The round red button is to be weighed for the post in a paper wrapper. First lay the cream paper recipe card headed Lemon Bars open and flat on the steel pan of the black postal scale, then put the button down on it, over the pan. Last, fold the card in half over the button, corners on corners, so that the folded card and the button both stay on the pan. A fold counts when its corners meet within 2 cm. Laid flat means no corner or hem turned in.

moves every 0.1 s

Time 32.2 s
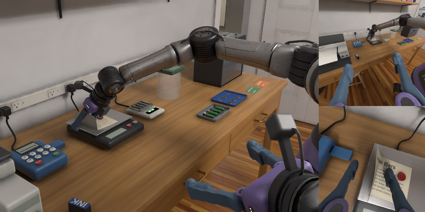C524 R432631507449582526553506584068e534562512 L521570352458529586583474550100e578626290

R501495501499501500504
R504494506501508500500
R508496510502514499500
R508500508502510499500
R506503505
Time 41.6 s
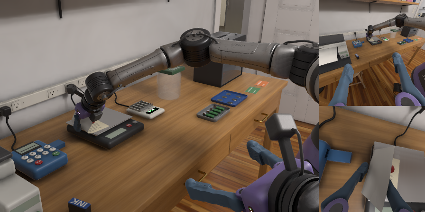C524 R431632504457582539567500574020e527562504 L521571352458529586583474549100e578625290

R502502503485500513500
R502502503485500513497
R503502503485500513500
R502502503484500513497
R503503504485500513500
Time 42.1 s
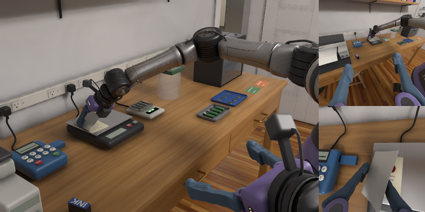C524 R432631505438576517563536569013e539563517 L521571352458529586583474549100e578625290

R503503504486500513497
R503503504487500512500
R503503503488499510497
R503504504489499509500
R502503503490500508495
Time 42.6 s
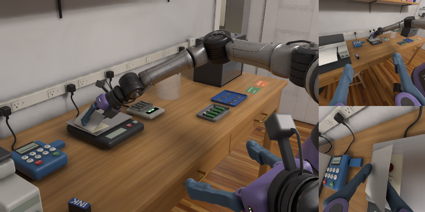C524 R433631507423563501552563558003e548567525 L520571352458529586583474549100e578625290

R502504503492500507500
R502505503493500506500
R502506503495500504500
hold
R501506503
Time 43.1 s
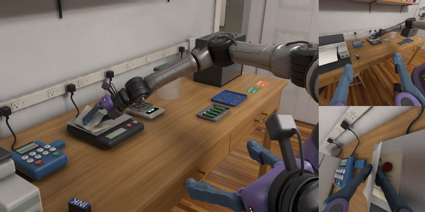C524 R433631507417555494545574550002e551570527 L521570352458529586583474549100e578625290

hold
hold
R501504501504501496510
R499503499508501492520e489490494
R497501496511500489500
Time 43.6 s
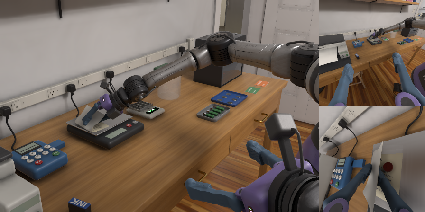C524 R433631507420560498549568554004e549568526 L521571352458529586583474550100e578625290

R496499494514500487532
R496503495516500485500
R496505496516500484514
R496504498515501486500
R500506503514501487505
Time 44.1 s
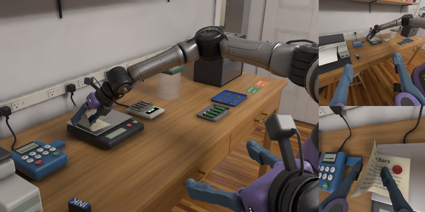C524 R430629504437576516562537569047e538562517 L520571352458529586583474550100e578625290

R504504509511500489500
R507504514508500492500
R506502513
R505500510502500499503
R504497507503500497500
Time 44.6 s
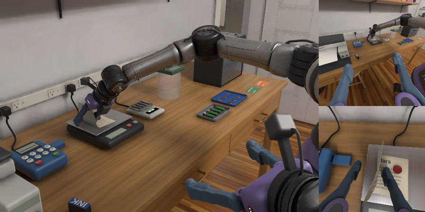C524 R433630509446580526566520572054e536561515 L520571352458529586583474550100e578625290

R504494505505500495522e497491496
R507494508506500495500e498491498
R510496513506500495531e502495502
R510502515504500496500e505501505
R508505512502500498500e505501505
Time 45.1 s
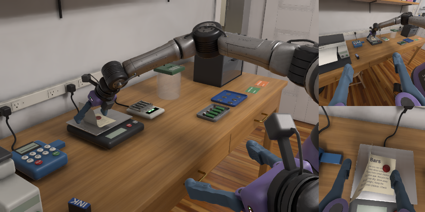C524 R437628515453582534567508574100e537559516 L520571352458529586583474549100e578625290

R505504508e504501504
R502501504
hold
hold
R493499495500499500481
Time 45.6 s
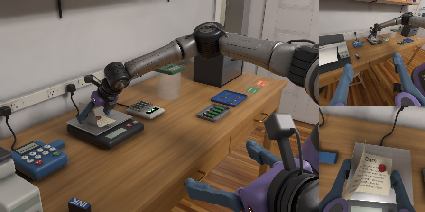C524 R439629517454582535567507574100e538559517 L520571352458529586583474549100e578626290

R486498491500498500463
R484499490500498500500
R486502493
R491505497
R496507499
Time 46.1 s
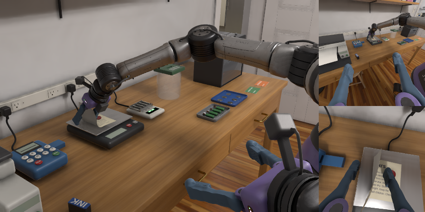C524 R432630513453582533565507575063e532561511 L520571352458529586583474550100e578626290

R498505499
R497502497
R492501490
R487501485
R485501482
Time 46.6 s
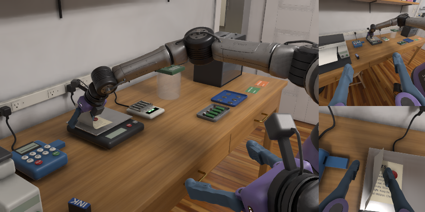C524 R428631509453582533565507575063e529562506 L520571352458529586583474550100e578626290

R486501483
R489501487
R492500492
R497498496
R501495497500500500496
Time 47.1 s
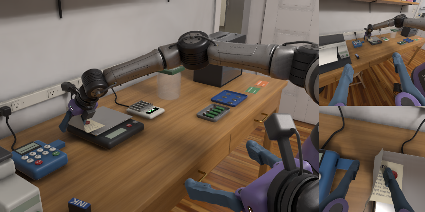C524 R423631503453582533565507575063e524563500 L520571352458529586583474550100e578626290

R508495498
R512498496
R509500497
R504500498
hold
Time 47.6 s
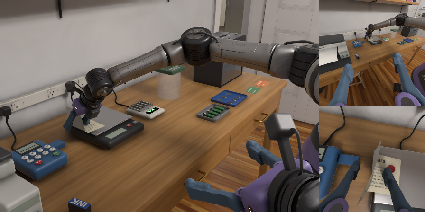C524 R427630501453582534565507575059e527561503 L520571352458529586583474550100e578626290

hold
R501505500502500498500
R501509500506501495495
R501511500510501491500
R501510500513500489487
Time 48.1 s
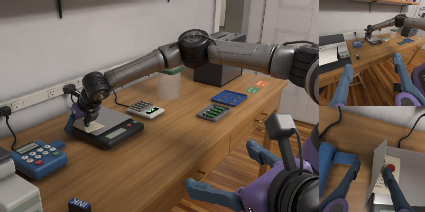C524 R427632501459582541566496575058e524563498 L520571352458529586583474550100e578626290

R502510502514500488500
R502509502513500488490
R503508503512500488500
R503508503511500489490
R504507504510500490500
